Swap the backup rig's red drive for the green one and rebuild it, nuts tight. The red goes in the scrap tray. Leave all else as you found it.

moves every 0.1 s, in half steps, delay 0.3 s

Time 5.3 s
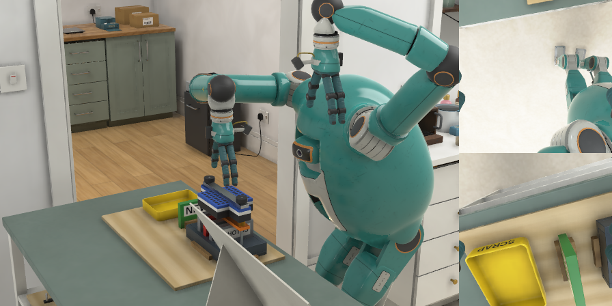C520 R492671697499600499532500405126t500425646i512574647m488574647e479629768 L553613644501600499469501595126t500575645i512426647m488426647e621585636

hold
R500492500 L502492501e495504486
R500472500499500502500e508496496 L506476502499500502500e492502468
R503452500498500503500e516488495 L509458502499500504500e493486467
R503444500e524472496 L507446500e498464483
R502444501500500503500e528466496 L504444501e503450500
R500454503e530468498 L500454503500500500500e508444509
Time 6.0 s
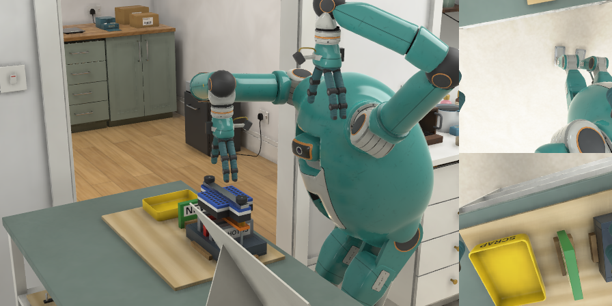C520 R492666697498600499532499405126t500425646i512574647m488574647e480629768 L554609644499600499469501595126t500575645i512426647m488426647e620586633

R500468500501500498500e533474500 L494466501e512440517
R498488499501500496500e536484502 L490482497500500497500e513438523
R498508499501500496500e526506500 L488500496501500496500e502460514
R497514500501500496500 L490508497
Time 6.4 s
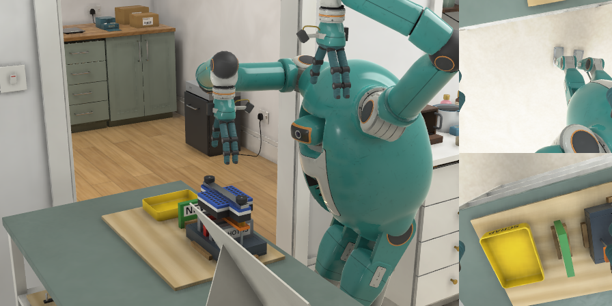C520 R492654698497600499532500405126t500425646i512574647m488574647e485622767 L555597644498600499469501595126t500575645i512426647m488426647e620576632

L492508497501500498500
hold
L504494501
R503494500500508503500t500504500i500496500m500496500 Lt500496500i500504500m500504500
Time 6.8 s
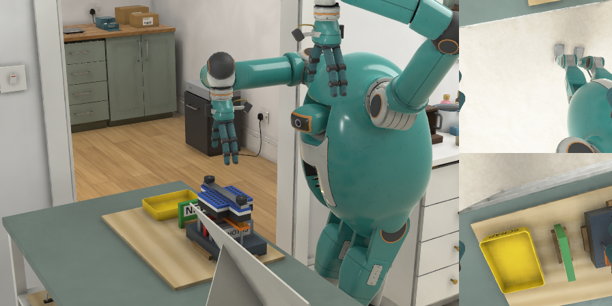C520 R492656698501600500532500405126t500425646i512574647m488574647e491622767 L553597644501600499469501595126t500575645i512426647m488426647e621567635

R502490501500544503500t500512500i500488500m500488500e497462508 Lt500488500i500512500m500512500
R500484503502582501500e495422519 Lt500488500i500512500m500512500
R498468506500600500500t500510499i500490499m500490499e500410520 Lt500490500i500511500m500511500
R498454509500606500500t500507500i500489500m500489500e503432515 Lt500493500i500511500m500511500
